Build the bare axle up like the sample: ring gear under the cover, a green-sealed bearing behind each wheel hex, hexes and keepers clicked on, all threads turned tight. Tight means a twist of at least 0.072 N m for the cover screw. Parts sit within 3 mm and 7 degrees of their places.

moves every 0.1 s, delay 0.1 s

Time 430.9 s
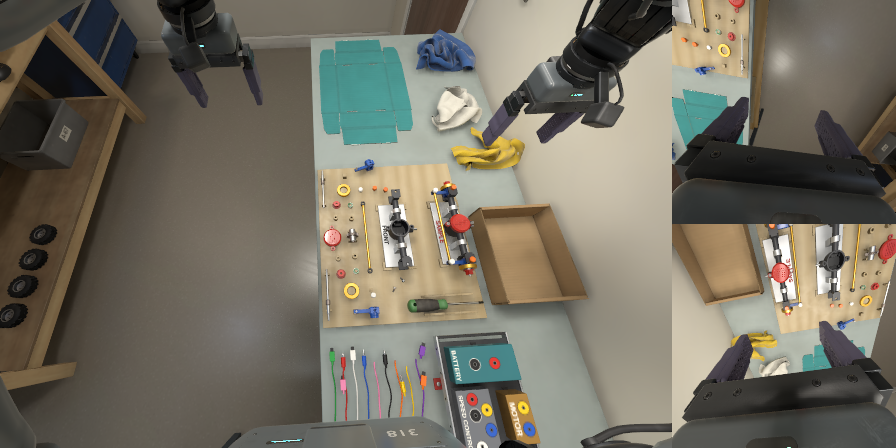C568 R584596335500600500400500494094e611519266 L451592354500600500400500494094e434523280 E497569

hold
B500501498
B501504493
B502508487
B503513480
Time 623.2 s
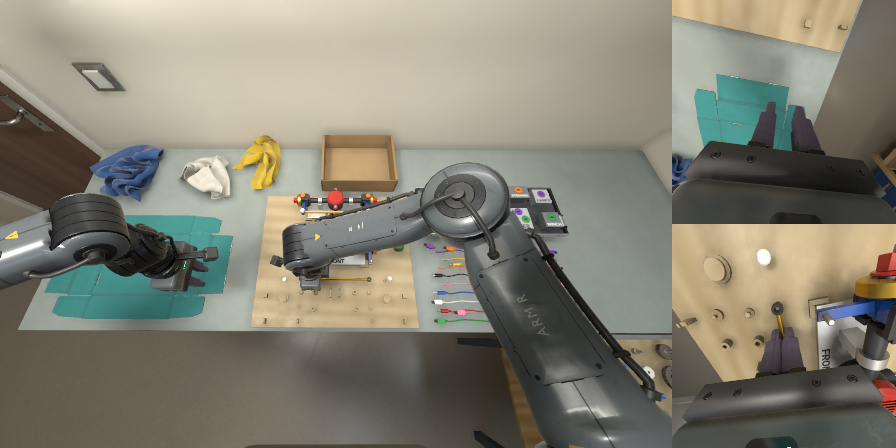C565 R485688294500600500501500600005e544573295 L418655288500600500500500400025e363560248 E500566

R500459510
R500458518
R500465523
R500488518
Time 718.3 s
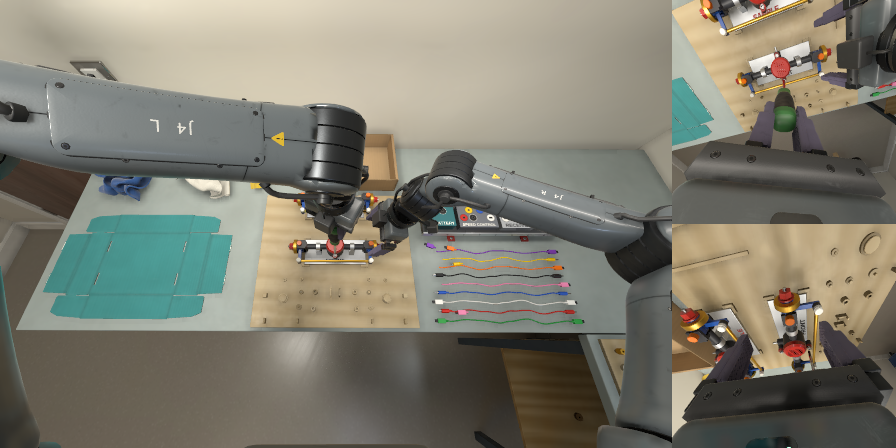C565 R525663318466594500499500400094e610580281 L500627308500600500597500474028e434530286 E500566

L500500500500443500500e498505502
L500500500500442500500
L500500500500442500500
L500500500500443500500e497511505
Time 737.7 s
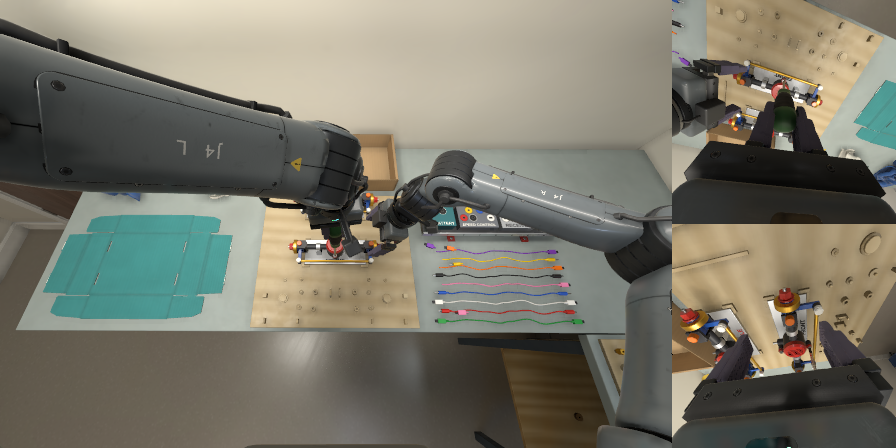C565 R525663318466594500499500400094e610580281 L500629308500600499401500487028e450510272 E500566

L500493502500471500500
L500497501500452500500e478515516
L500500500500444499500
L499500500500443499500
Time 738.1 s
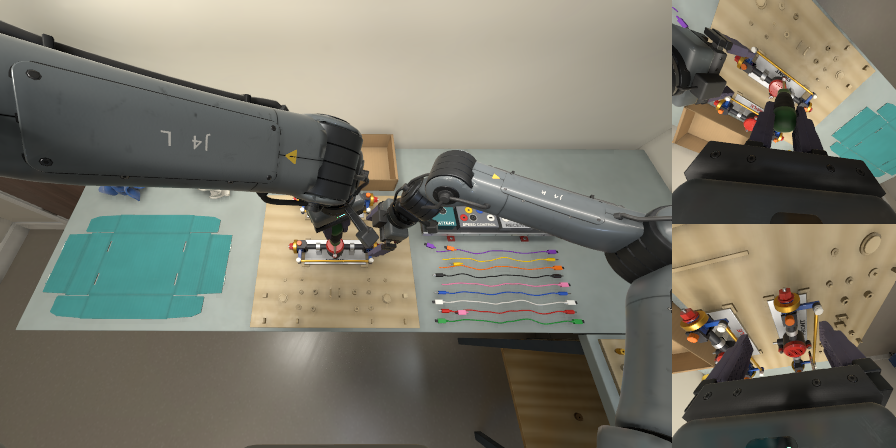C565 R525663318466594500499500400094e610580281 L500627308500600499415500447028e445513275 E500566

L500500500500443500500
L500500500499442500500
L500500500500442500500
L500500500500443500500e493511508
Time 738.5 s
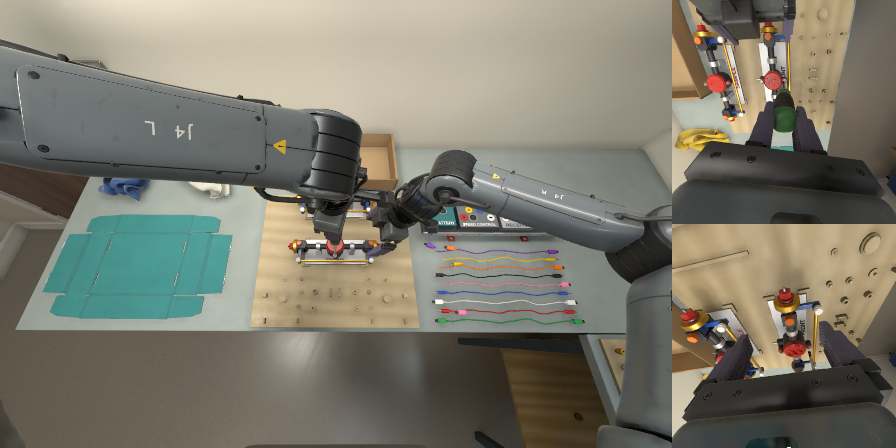C565 R525662318466594500499500400094e610580281 L500627308501600500499500400028e437521281 E500566

L501501499500443500500
L500501500500443500500
L500500500500443500500
L500500500500442500500e496511506
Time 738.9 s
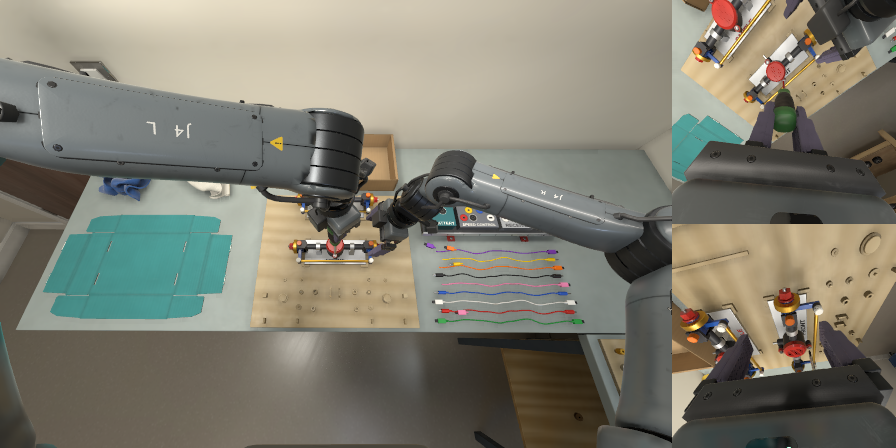C565 R525663318466594500499500400094e610580281 L500628308501600501569500427028e435526284 E500566

L500500500500443500500
L500500500500443500500e498508504
L500500499500442500500
L500501499500442500500e498509504
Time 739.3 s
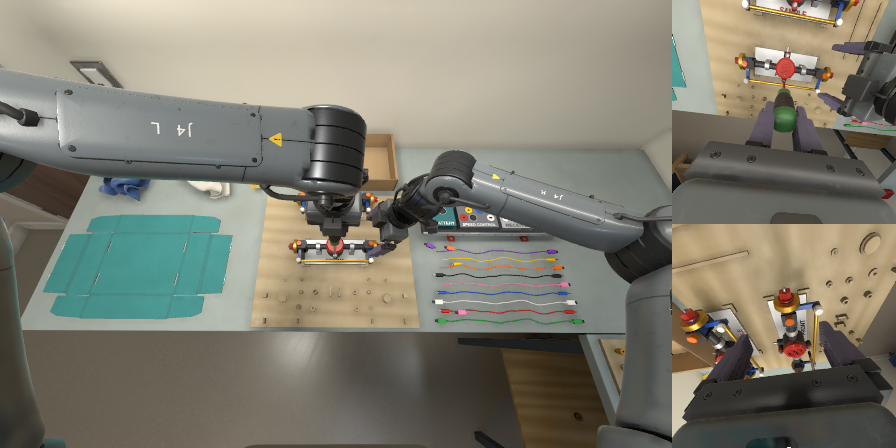C565 R525663318466594500500500400094e610580281 L500627308500600501600500507028e433530287 E500566

L500501500500443500500
L501500500500443500500e499507503
L500500500500442500500e501501501
L500500500500442500500e501499500
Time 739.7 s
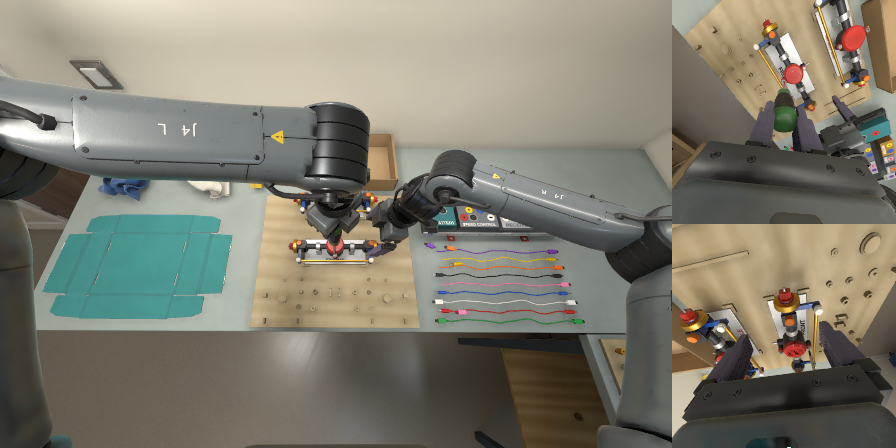C565 R525662318466594500500500400094e610580281 L500627308499600501548499587028e433534288 E500566

L500500500500443499500e501498499
L500500500500443499500e500498499
L500499500499442500500e500501501
L500500500499442500500e501500500
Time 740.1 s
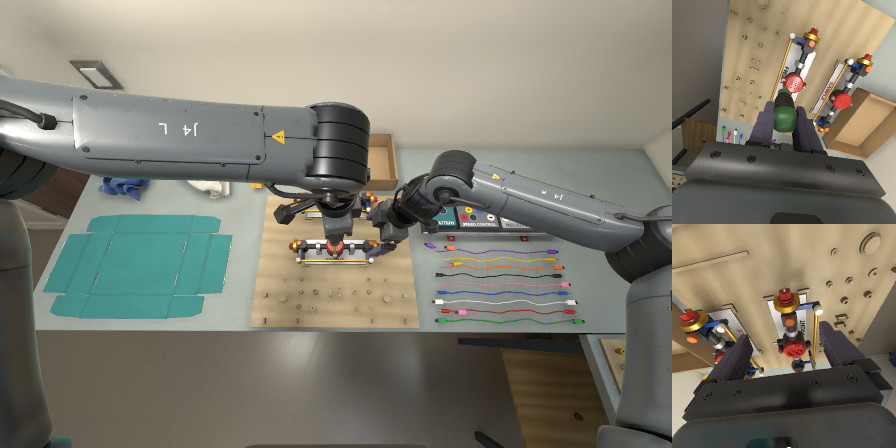C565 R525663318465594500499500400094e610580281 L500628308499600500463499593028e433534289 E500566

L500500500500443500500
L500500500500447500500e497508503
L500500500500467500500
L500500500500489500500
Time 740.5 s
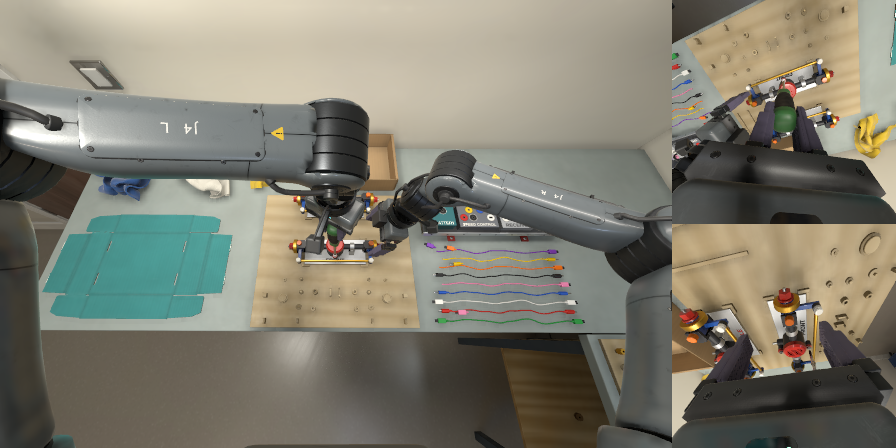C565 R525662318466594500500500400094e610580281 L500627308500600499410500543028e432536289 E500566

hold
L500499500500500500500
L500500500
L500504500
L500508499500504500500
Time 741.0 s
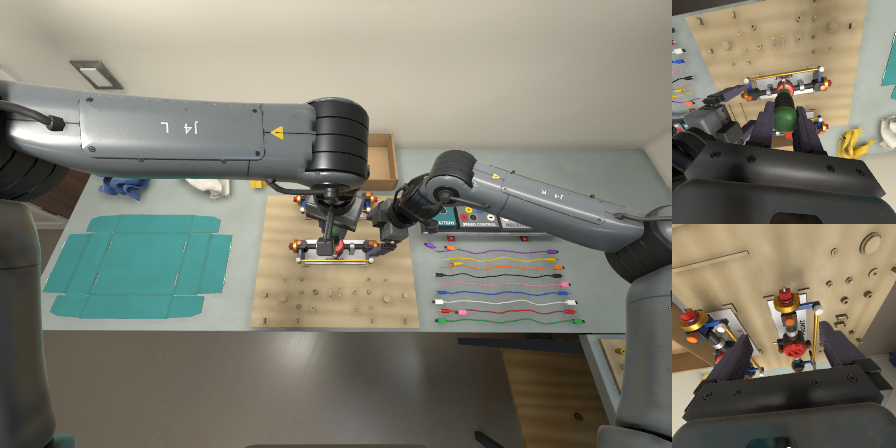C565 R525662318466594500499500400094e610580281 L500628308500600499406500533028e432537289 E500566

L500506499500525500500
L500504500500547500500e504492497
L500504500500557500500e505487495
L500504499501559500500e506486494
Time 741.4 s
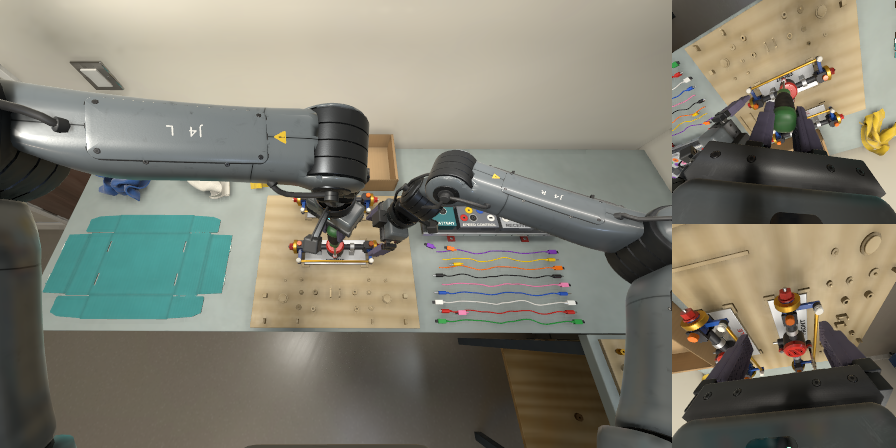C565 R525663318465594500499500400094e610580281 L500629308499600499432500573028e434533288 E500566

L499504499501559500500e505487494
L499504500501559500500e506489494
L500503500500559500500e507487493
L500503500501556500500
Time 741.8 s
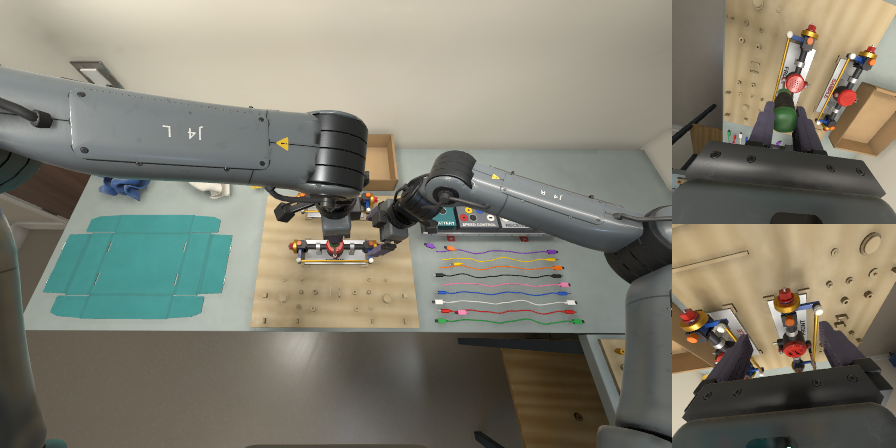C565 R525663318466594500500500400094e610580281 L500629308500600500513500599028e436527285 E500566

L500503499501536500500
hold
hold
L499503500501503500500
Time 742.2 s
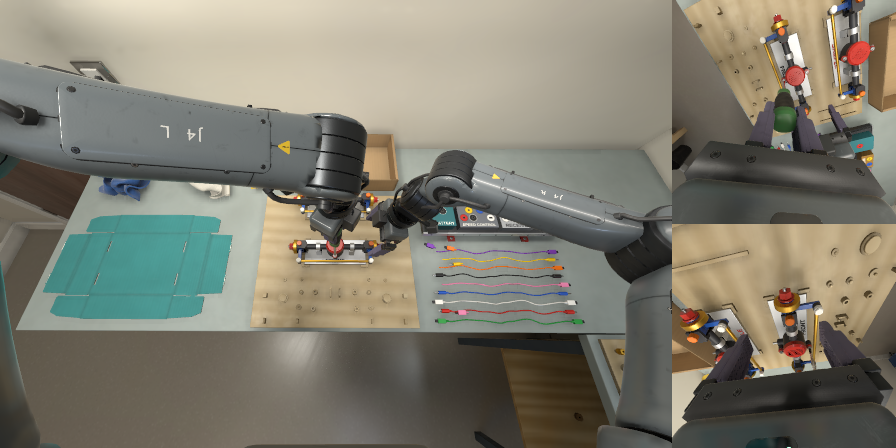C565 R525663318466594500499500400094e610580281 L500629308500600500551500586028e437526284 E500566

hold
R500500500500500500461
L499499501500499500500
L498495501500495500500
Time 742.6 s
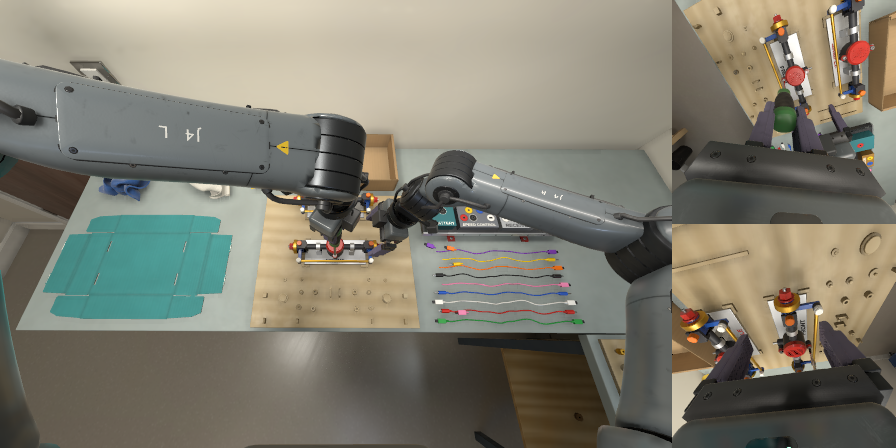C565 R525663318466594500499500400094e610580281 L500629308500600500551500586028e436526284 E500566

L499487501
L500483501500496500500
L503488500500486500500
L506495500500475500500e502502501
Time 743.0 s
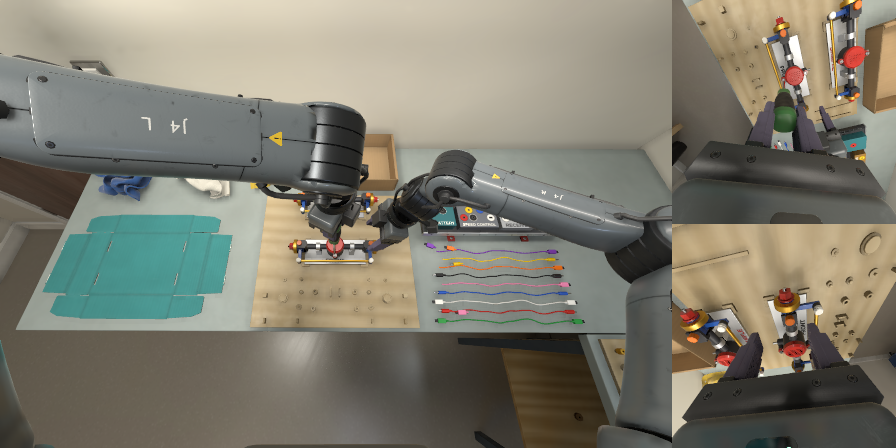C565 R525663318465594500499500400055e610580281 L500624308500600500543500590028e435524283 E500566

L508498500500471500500e504504503
L508498500500470500500e504506504
L507498500500470500500e503506504
L507498500500470500500e503507504
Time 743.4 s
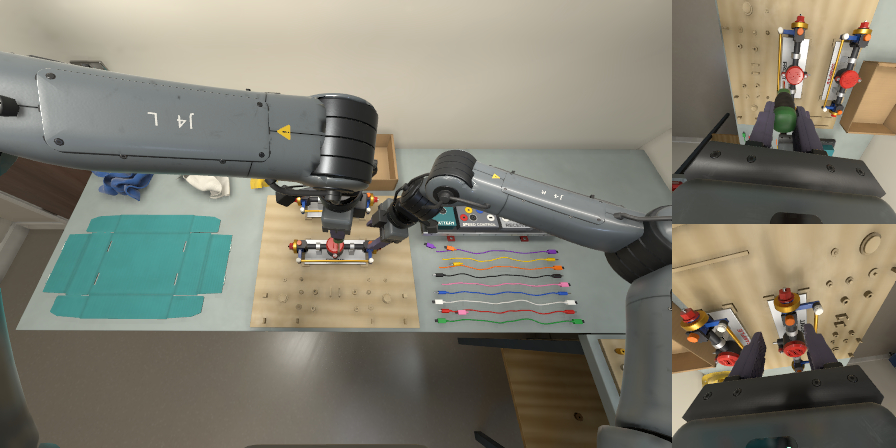C565 R525662318466594500499500400055e610580281 L503623308500600500506500600028e437526284 E500566

L507498500500470500500e503507504
R500499499500500501500 L508498500500470500500e504506503
R502491498500501508500 L507498500500469500500e504506503
R505483495500503517500 L508498499500470500500e504506503
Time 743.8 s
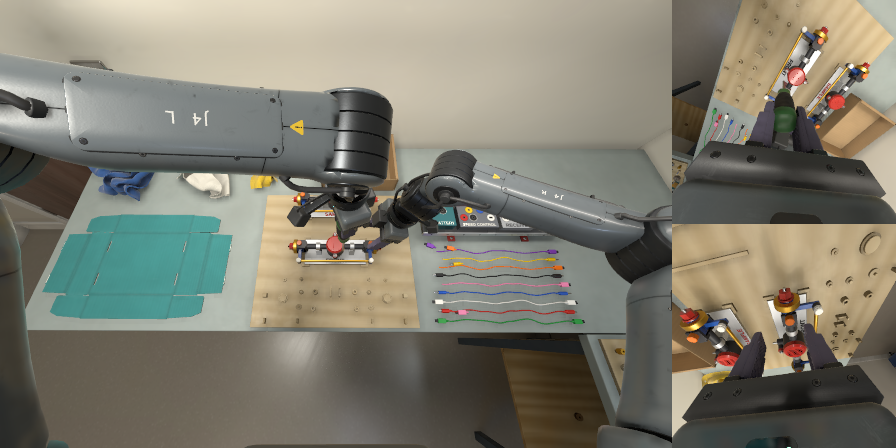C565 R525662318463593500499500400055e613580279 L506622308500600500455500589028e439529286 E500566

R506477492501504525500 L508498499500470499500e504506503
R505472490502504529500 L507498500500470500500
R504468488502505531500 L507498500500470500500
R503466487502505532500 L508497500500469500500e506504502
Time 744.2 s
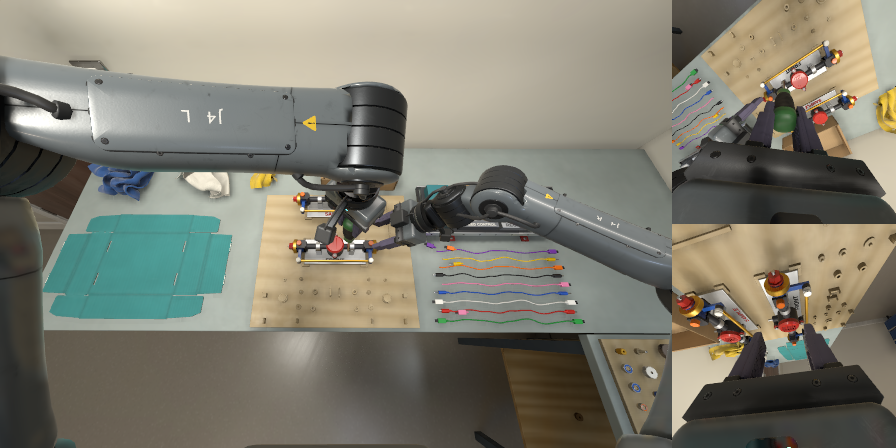C565 R527650314432573505493500400055e632584259 L509621308500600500419500559028e441532288 E500566

R501466486503504531500 L507498499500469500500e508496498
R499466487504504531500 L506498500500472500500e505504502
R495466487504505531500 L504499501500483500500e501512506
R492468488504505530500 L501500500
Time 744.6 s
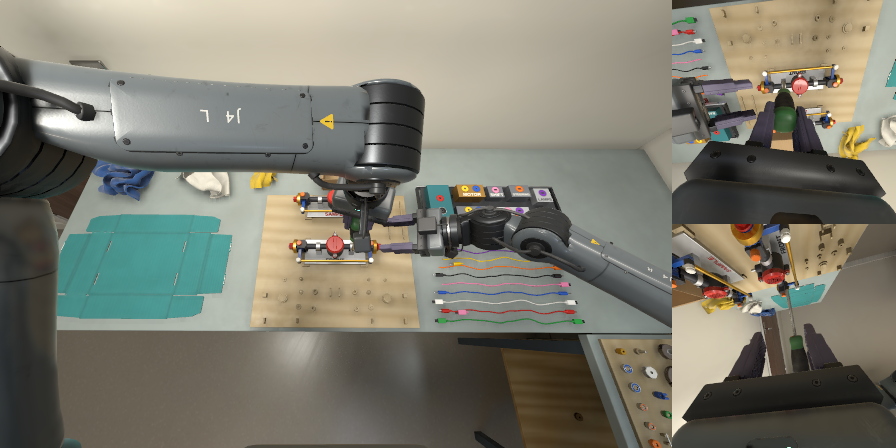C565 R527636308407534513486500401055e640586242 L513620308500600500402500520028e443534289 E500566

R486477493504503522500
R480488499502502514500
R476495503501501507500
R476500504
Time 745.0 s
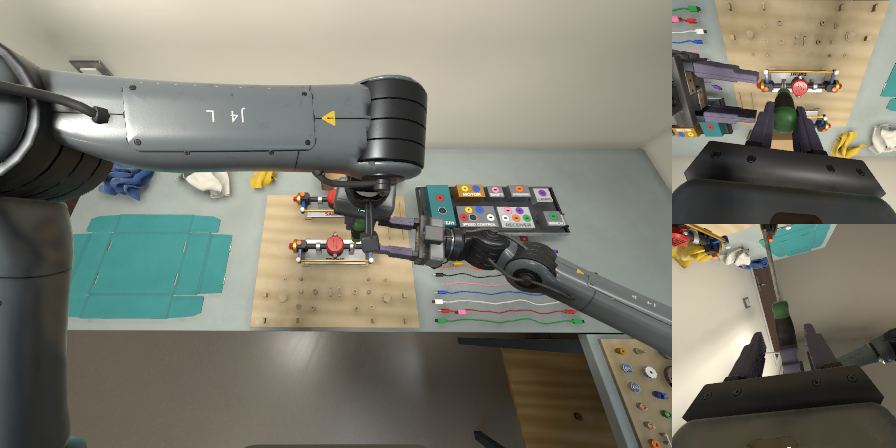C565 R522627306402507518482500402055e639591241 L513620308500600500402500518028e443535289 E500566

R477501505e490509517
R479501504e490507516
R488500502
hold
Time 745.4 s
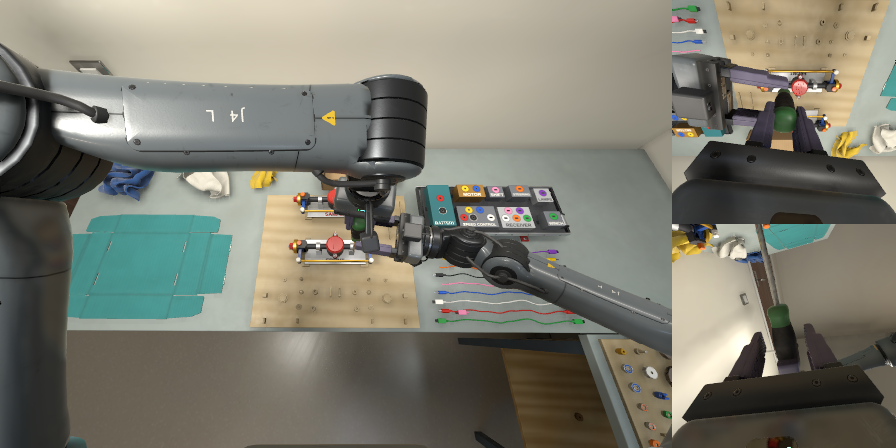C565 R511627308402505518482500402055e635596248 L513620308500600500402500518028e443534289 E500566

R500501500
hold
R500500500500500500460
R501500500500500500460
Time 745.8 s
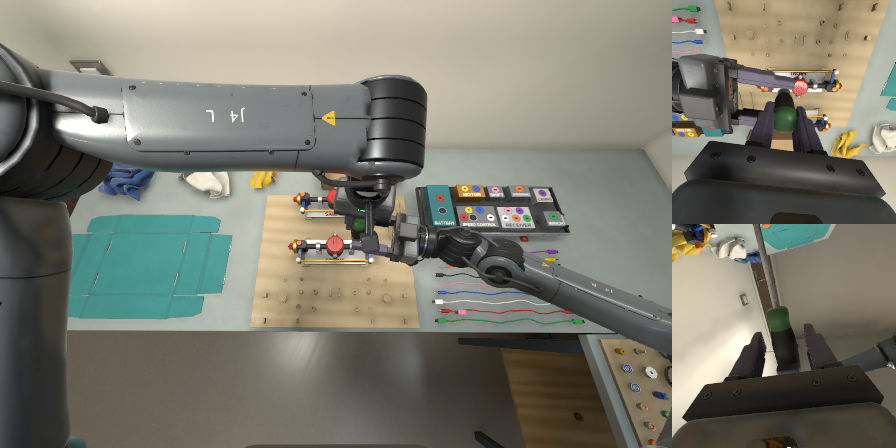C565 R510627308402505518482500402055e635596248 L513620308500600500402500518028e443535289 E500566

R500500500500500500460
hold
R500500500500500500460
R500500500500500500461
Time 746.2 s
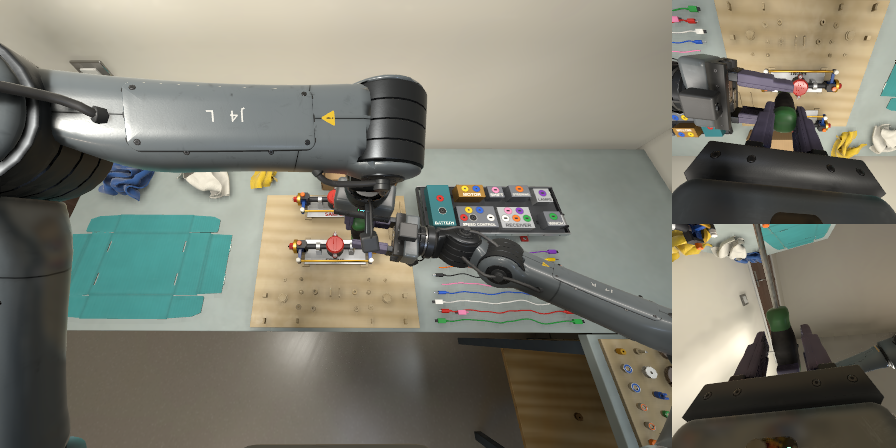C565 R510627308402505518482500402039e635596248 L513620308500600500402500518028e443535289 E500566

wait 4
L500500500500500500527
hold
hold
hold
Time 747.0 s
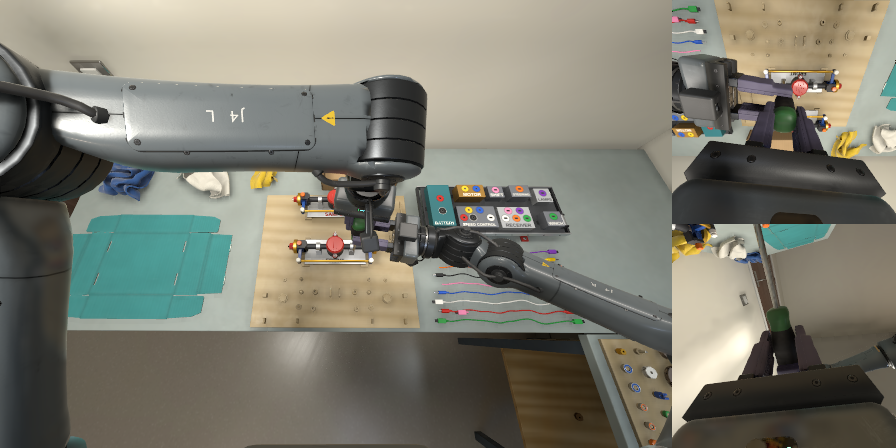C565 R510627308402505518482500402032e635596248 L513620308500600500402500518035e443535289 E500566

hold
hold
L500493500
L500482500e500484492
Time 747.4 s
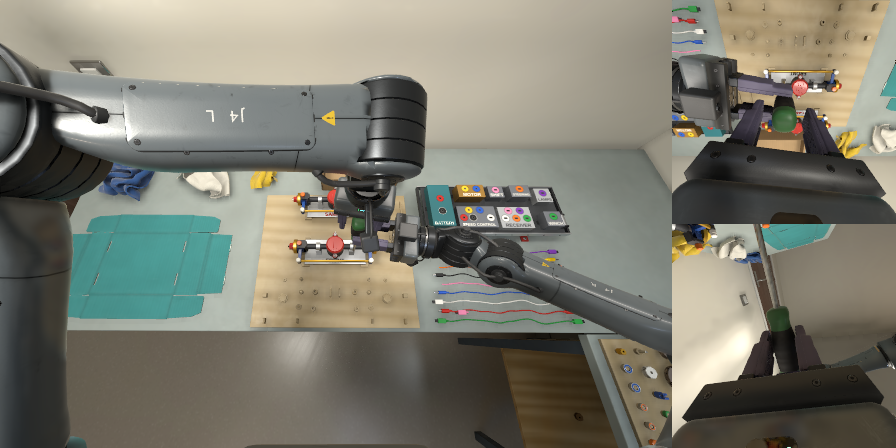C565 R510628308402505518482500402032e635596248 L513620308500600500402500518055e443534289 E500566

L497474500e497477489
L492473500e493475487
L480480500e482478487
L463491500e466488491
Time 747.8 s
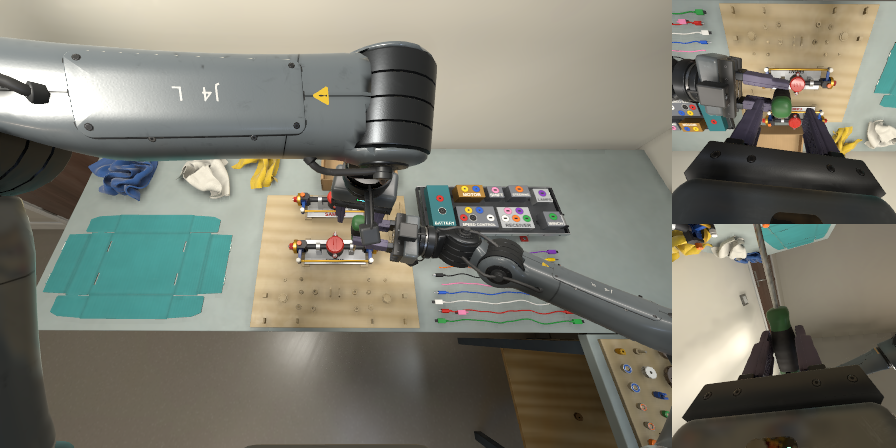C565 R511628308402505518482500402032e634596248 L510609308500600501402500518055e439524283 E500566

R504502500500496497500 L453500501e456498495
R511506501499490492500 L451506502500502500500e455502495
R519511503499484486500 L456516505500505500500e462507496
R523517504500479482500 L464528509500509500500e472513501
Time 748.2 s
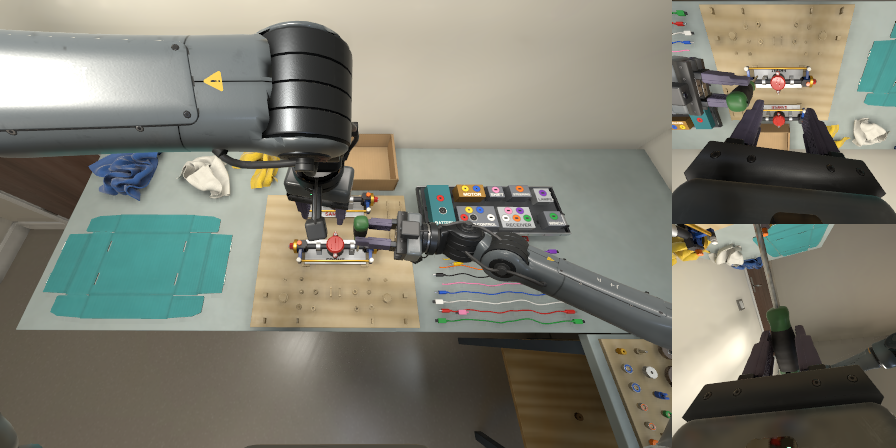C565 R513629308401511511489500401032e635594249 L492609308500600501402500520055e424523281 E500566

R525521506501477480500 L471537512499511500500e480518505
R524523508503477479500 L475541514500512500500e487520507
R522524508505476479500 L479543514500512500500e489526510
R521525509507476480500 L482544513500511500500
